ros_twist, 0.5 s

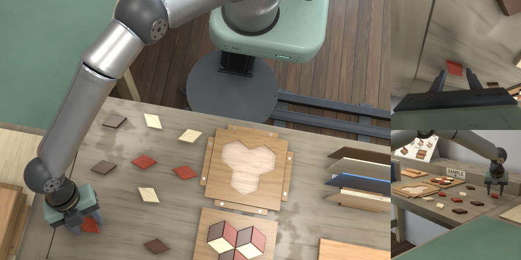R 698 -298 25, 35 24 -91, -57 82 0, 50. Camera 700 -30 990, -28 -6 -96, -19 98 0

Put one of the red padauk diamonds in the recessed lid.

twist: {linear: {x: 0.000, y: 0.000, z: -0.005}, angular: {x: 0.00, y: 0.00, z: 0.00}}
gripper: {position: 0.022}
